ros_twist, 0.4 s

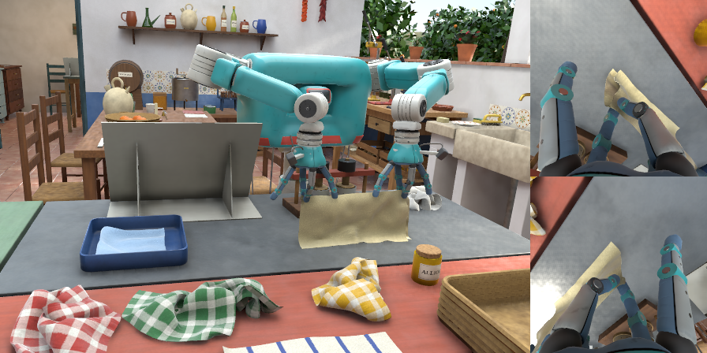R 533 -202 121, 1 0 -100, -100 8 -1, 0, tips 0 -7 125, 81 0 120, 0 6 126, -75 0 122. L 559 56 124, 8 0 -100, 99 -8 8, 0, tips 0 7 125, 75 0 122, 0 -5 127, -75 0 122. Base. Camera 1489 -644 452, -91 32 -26, 32 95 4

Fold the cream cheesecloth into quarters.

right_twist: {linear: {x: -0.074, y: 0.006, z: -0.073}, angular: {x: 0.00, y: 0.03, z: 0.00}}
right_gripper: {position: 0.000}
right_thumb: {thumb_x: 0.000, thumb_y: 0.000, thumb_z: 0.000}
right_index: {index_x: 0.000, index_y: 0.000, index_z: 0.000}
right_middle: {middle_x: 0.000, middle_y: 0.000, middle_z: 0.000}
right_ring: {ring_x: 0.000, ring_y: 0.000, ring_z: 0.000}
left_twist: {linear: {x: -0.071, y: 0.005, z: -0.074}, angular: {x: 0.01, y: 0.09, z: -0.01}}
left_gripper: {position: 0.000}
left_thumb: {thumb_x: 0.000, thumb_y: 0.000, thumb_z: 0.000}
left_index: {index_x: 0.000, index_y: 0.000, index_z: 0.000}
left_middle: {middle_x: 0.000, middle_y: 0.000, middle_z: 0.000}
left_ring: {ring_x: 0.000, ring_y: 0.000, ring_z: 0.000}
cmd_vel: {linear: {x: 0.000, y: 0.000}, angular: {z: 0.000}}
